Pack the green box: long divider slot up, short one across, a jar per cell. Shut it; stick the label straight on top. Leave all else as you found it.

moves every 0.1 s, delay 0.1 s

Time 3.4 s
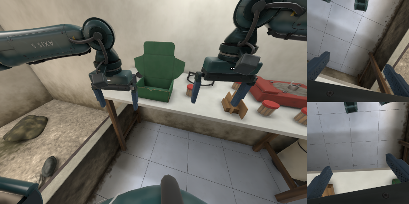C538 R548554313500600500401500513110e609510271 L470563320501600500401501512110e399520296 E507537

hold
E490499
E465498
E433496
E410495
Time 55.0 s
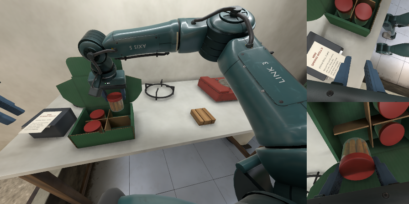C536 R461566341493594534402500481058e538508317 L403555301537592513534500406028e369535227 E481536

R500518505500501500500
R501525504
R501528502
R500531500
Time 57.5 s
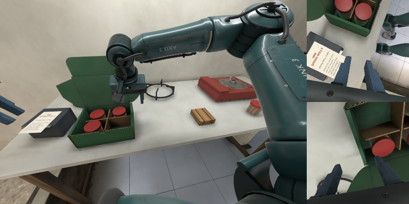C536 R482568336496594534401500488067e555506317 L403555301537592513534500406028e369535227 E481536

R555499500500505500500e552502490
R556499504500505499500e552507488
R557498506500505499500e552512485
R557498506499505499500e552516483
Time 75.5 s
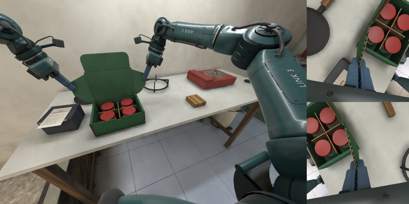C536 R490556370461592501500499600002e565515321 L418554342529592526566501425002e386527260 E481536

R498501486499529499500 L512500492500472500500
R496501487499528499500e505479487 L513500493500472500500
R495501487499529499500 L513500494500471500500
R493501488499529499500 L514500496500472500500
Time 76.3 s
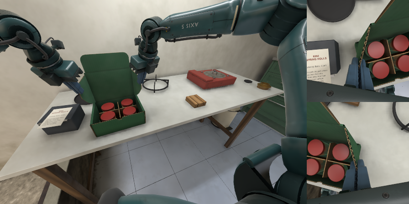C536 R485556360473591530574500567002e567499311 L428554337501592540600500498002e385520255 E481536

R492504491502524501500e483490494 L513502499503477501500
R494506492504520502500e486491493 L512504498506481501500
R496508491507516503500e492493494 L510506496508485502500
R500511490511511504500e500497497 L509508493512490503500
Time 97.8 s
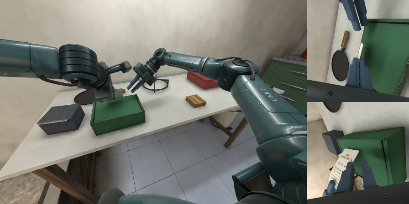C536 R472567361430564469562576518016e564534327 L459555341489566574524574438000e402504261 E481536

hold
L500500500
L500501500
L501508499
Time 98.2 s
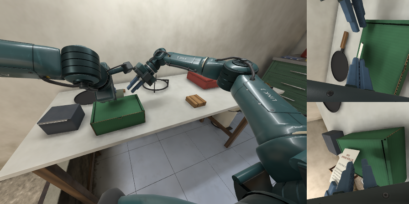C536 R472567361430564469562576518016e564534327 L459555341489566574524574438000e402504262 E481536

L501516498
L502520494501500500500
R498501499 L503519491502500500500
R489503496 L505518489502500501500
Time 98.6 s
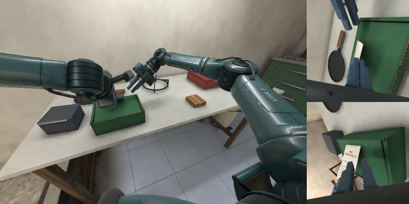C536 R472567361430564469562576518016e564534327 L460561339489565575524575438000e402506263 E481536

R478507492 L504519490502500501500
R472512490 L503517492502500501500
R472516490 L502514494e503503504
R481518493 L501509497e502501502
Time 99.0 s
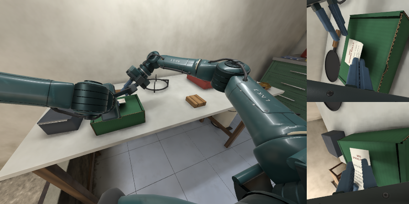C536 R463571358430564469562576518016e560536327 L462569336488563577523577440000e403508266 E481536

R492517497 Le501500500
R498511499
hold
hold
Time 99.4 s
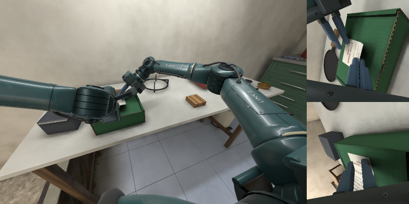C536 R459576357430564469562577518016e557538328 L462570335488563577523577441000e403508266 E481536

L501500500501500500514
hold
hold
hold
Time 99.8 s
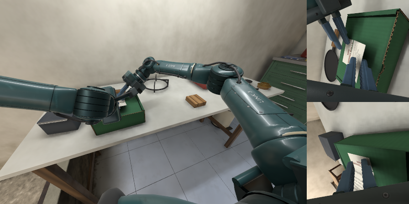C536 R459576357430564470562577518016e557538328 L462570335488562577523578441014e404508266 E481536

hold
hold
L499499499
L500494493
L501488487499500499500
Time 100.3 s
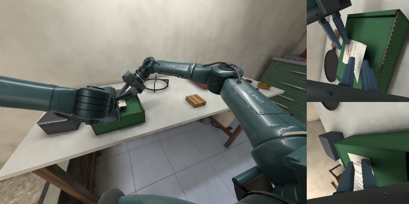C536 R459576356429564470562577518016e557538328 L462570335488562577523578441014e404508266 E481536

L501486489495501497500
R500502500499500499500 L500488495491502495500
R501495500e499492499 L498491504488502493500
R504488502e500490499 L497494511486503491500
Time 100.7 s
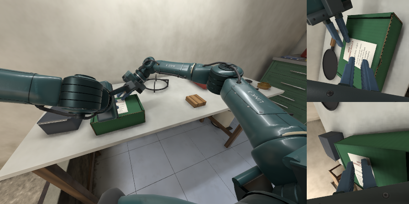C536 R459575357430564469562577518016e557538328 L462565331492568573525572436014e401506262 E481536

R515487510 L495496518486503491500
R526494519 L493499525488503492500
R530501521 L490505535493502495500
R526506518 L488511542
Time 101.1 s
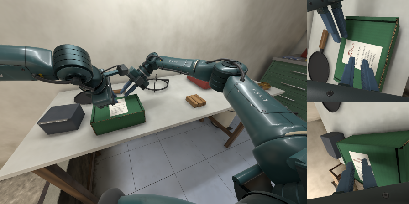C536 R465572360430564469562576517016e559536328 L460563338504581559530555422014e397510262 E481536

R516511511 L489517540e510514518
R506514504 L492520533
R501510500 L495521521
L498519510
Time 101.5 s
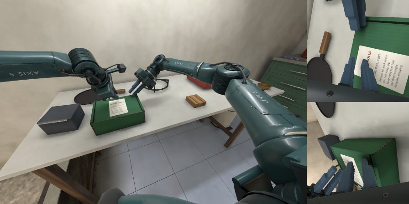C536 R472576365430564469562576517016e561539328 L456569354506582557531553421014e400516269 E481536

L500512504
hold
hold
hold
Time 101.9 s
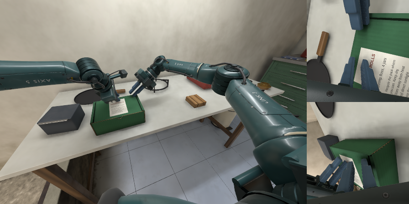C536 R472576365430564469562577517016e561539328 L455574357506582557531553421014e401519271 E481536

hold
L499501500
L499503500
hold
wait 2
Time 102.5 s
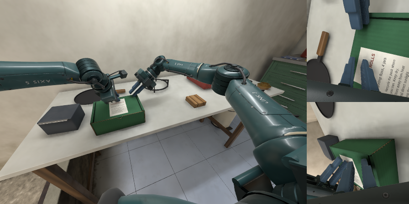C536 R472576366430564469562577518016e561539328 L455574357506582558531553421014e401519271 E481536

L498502501
L495503501
L485503497
L477503490
L485504480
R500504500 L501503475
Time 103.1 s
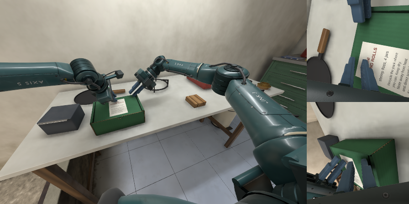C536 R472576365430564469562577518016e561539328 L451574355506581558531553421013e397520268 E481536

L519503486
L529503501e520494514
L535503510
L533503510
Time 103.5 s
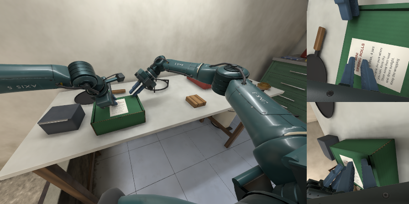C536 R472576366430564469562576518016e562539328 L456575350505581558531554421014e398518268 E481536

L527503497
R499504499 L517503482
L497502478
L478502482
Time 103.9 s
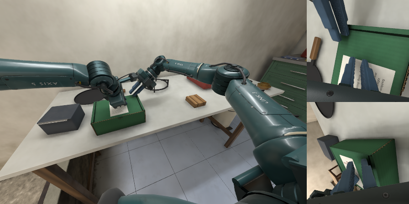C536 R472576366430564469562576518016e561539328 L466575348505582558531554421013e405516272 E481536

L467502486
L468502485
L483502479e483496482
L502502476
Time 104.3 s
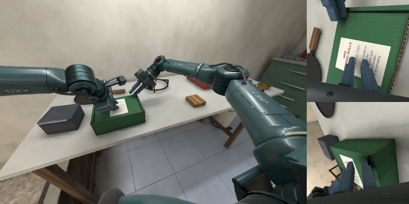C536 R472576365430564469562577518016e561539328 L456575341506581558531554421014e395517264 E481536

L519502486
L529502502
L534501511
L532501513
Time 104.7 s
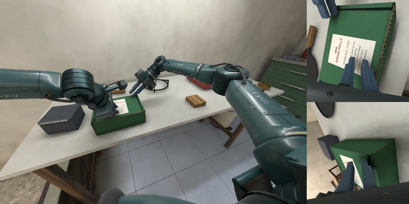C536 R472576366430564469562576518016e562539328 L461575336505582558531554421014e397514265 E481536

R499503499 L520497509
R499500499 L509491504
R499490499 L502482502
R499481499 L500478500e502488494
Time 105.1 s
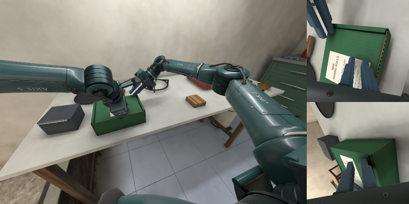C536 R472576365430564469562576517016e561539328 L470574339505582557531553421014e404514270 E481536

R500483499 L500484500
L500493500
hold
hold
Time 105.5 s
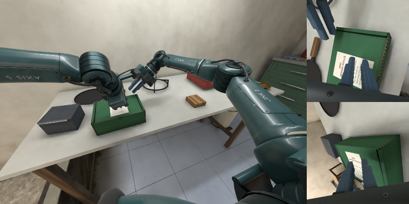C536 R472570365430564469562576517016e561536327 L471568339506582557531553421014e404510268 E481536

R505496500500500500534 L492495494499499500536
R511492501 L483490487498499501500
R518486501 L475483480496499501500
R523482500 L469480475495499501500
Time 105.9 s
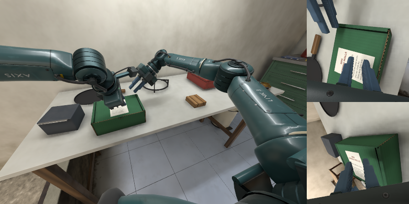C536 R474569365430564469562576517026e563536327 L467565336505583556531552421023e402509265 E481536

R527479500 L465478473495498501500
R528479500 L464477472495498501500
R527480501 L465478472495499501500
R523483500 L468479474495499501500
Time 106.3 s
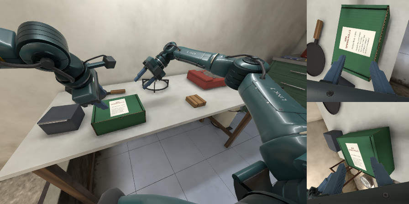C536 R485561365430564469562576517050e571532325 L453556325503586551532547418050e391508253 E481536

R518486500 L473483479495499501500e487498474
R512491500 L482488485497499501500
R506495501 L490494492
hold
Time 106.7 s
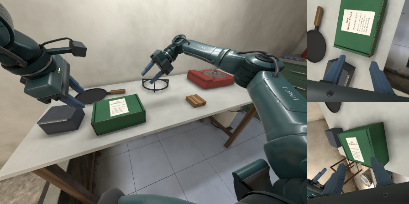C536 R493554366430564469562576517050e575530323 L442548316501589546533543416050e385507242 E481536

hold
R500501500
hold
hold
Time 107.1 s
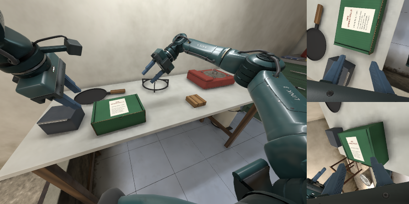C536 R493554366430564469562576517050e575530323 L441548315501589546533543416050e384507241 E481536

hold
hold
hold
hold
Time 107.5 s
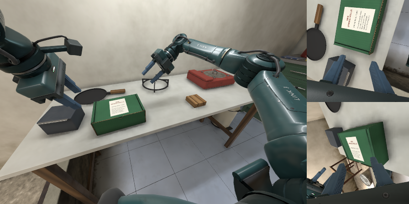C536 R493554366430564469562576517050e576530323 L441548315501589546533543416050e384507241 E481536

hold
hold
hold
hold
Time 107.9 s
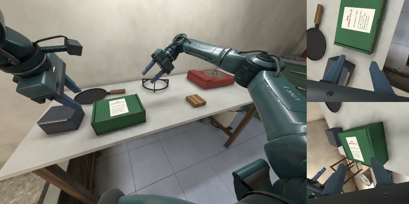C536 R493554366430564469562576517050e576530323 L441548315501589546533543416050e384507241 E481536

done
